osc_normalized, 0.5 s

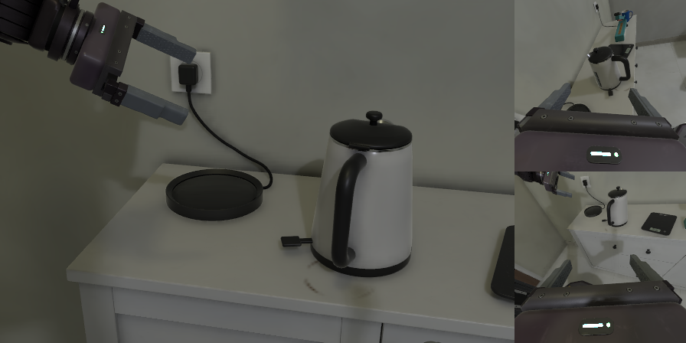R 369 -42 260, 2 87 -49, 99 -7 -10, 110. L 269 486 261, 89 -5 -45, -24 -89 -38, 110. Camera 178 -207 447, 24 88 -40, 97 -26 1

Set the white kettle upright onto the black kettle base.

[0.001, -0.001, 0.003, 0.000, 0.000, 0.000, -1.00, 0.090, -0.050, -0.074, 0.021, 0.021, -0.107, -0.58]
